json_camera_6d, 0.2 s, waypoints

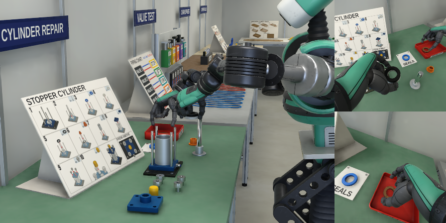R -17 44 1914, -8 98 -17, -98 -5 21, 41, tips 15 8 124, 15 85 125, 6 44 74, -10 41 65, -21 40 59. L 76 13 1602, 9 76 64, 98 5 -20, 28, tips 15 -17 124, 15 -76 125, 7 -45 63, -11 -43 56, -22 -42 51. Base. Camera 525, 0 -98 -22
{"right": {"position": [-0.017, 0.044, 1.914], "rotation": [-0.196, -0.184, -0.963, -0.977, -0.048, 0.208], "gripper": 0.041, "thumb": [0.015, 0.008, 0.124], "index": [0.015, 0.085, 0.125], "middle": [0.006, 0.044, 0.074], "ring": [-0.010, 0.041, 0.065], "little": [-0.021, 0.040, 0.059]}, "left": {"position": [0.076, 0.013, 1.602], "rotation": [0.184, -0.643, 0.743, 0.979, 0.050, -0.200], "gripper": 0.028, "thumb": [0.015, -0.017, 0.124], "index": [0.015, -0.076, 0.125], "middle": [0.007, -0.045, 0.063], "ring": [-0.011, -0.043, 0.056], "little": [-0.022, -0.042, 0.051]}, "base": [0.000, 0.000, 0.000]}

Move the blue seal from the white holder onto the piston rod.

{"right": {"position": [-0.024, 0.046, 1.866], "rotation": [-0.196, -0.183, -0.963, -0.977, -0.046, 0.207], "gripper": 0.041, "thumb": [0.015, 0.008, 0.124], "index": [0.015, 0.084, 0.125], "middle": [0.006, 0.044, 0.073], "ring": [-0.010, 0.040, 0.066], "little": [-0.021, 0.040, 0.059]}, "left": {"position": [0.075, 0.013, 1.602], "rotation": [0.184, -0.644, 0.743, 0.979, 0.049, -0.200], "gripper": 0.013, "thumb": [0.016, -0.030, 0.122], "index": [0.016, -0.065, 0.123], "middle": [0.007, -0.045, 0.063], "ring": [-0.011, -0.043, 0.055], "little": [-0.022, -0.042, 0.051]}, "base": [0.000, 0.000, 0.000]}
